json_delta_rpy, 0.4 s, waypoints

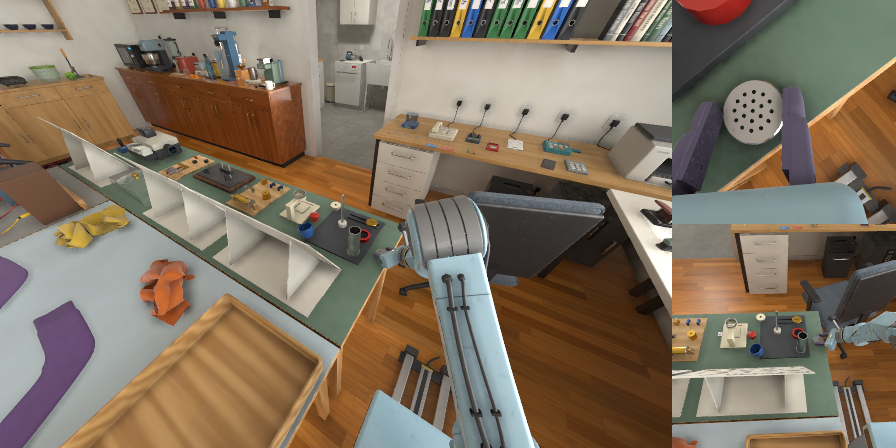R 570 346 814, 40 72 -56, 87 -49 -1, 46. Base. Camera 12 228 1425, 64 39 -67, 52 -86 0

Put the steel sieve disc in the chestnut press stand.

{"arm": {"position": {"x": 0.6, "y": -0.8, "z": 0.3}, "grip": 0.48}}
